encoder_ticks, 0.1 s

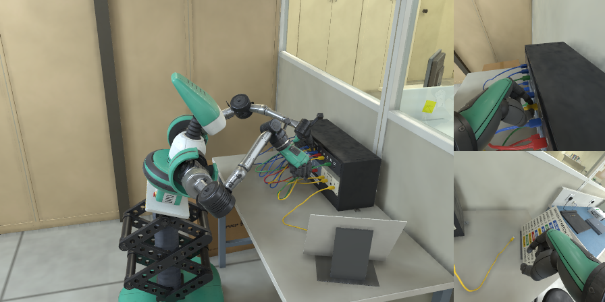R joints 153 80 -96 120 -99 101 -103, 481 -345 1050, 13 15 -98, 77 -64 0, 15, tips 15 26 125, 15 68 126, 6 44 74, -10 40 66, -21 39 60. L joints 136 4 -119 64 -95 103 -16, 682 109 955, 55 11 -83, 23 -97 3, 0, tips 11 -37 123, 16 -58 126, 7 -45 63, -10 -43 56, -22 -42 51. Torso joints 116. Base. Camera 17 -1687 1776, 13 90 -41, 99 -14 0
3787,2960,952,3408,918,3201,874,15,15,26,125,15,68,126,6,44,74,-10,40,66,-21,39,60,3596,2097,696,2780,962,3215,1862,0,11,-37,123,16,-58,126,7,-45,63,-10,-43,56,-22,-42,51,116,0,0,2048

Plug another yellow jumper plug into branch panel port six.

3784,2956,949,3401,917,3197,873,15,15,26,124,15,68,126,6,44,74,-10,40,66,-21,39,59,3574,2074,694,2716,959,3204,1848,0,18,-65,110,23,-25,109,7,-45,63,-11,-43,56,-22,-42,51,116,0,0,2048
